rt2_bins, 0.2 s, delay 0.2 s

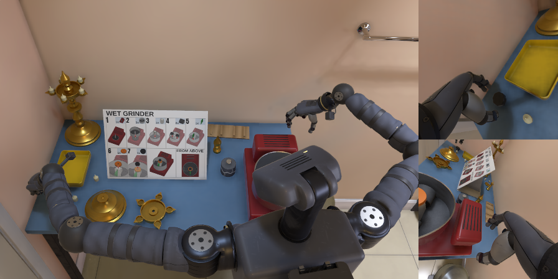R 570 -249 232, -1 1 -100, 56 83 0, 66, tips 15 6 124, 24 87 126, 7 88 125, -10 40 66, -21 39 59. L 528 726 77, 0 0 -100, -60 -80 0, 55, tips 15 -12 124, 24 -82 125, 6 -82 125, -10 -40 66, -22 -39 59. Base. Camera -335 303 1254, 65 -14 -75, -18 -98 3

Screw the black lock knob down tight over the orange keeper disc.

0 128 128 128 128 128 128 77 128 128 128 128 128 128 128 128 128 128 128 128 128 128 128 128 128 128 128 128 128 109 128 128 128 128 128 128 128 128 128 128 128 128 128 128 128 128 128 128
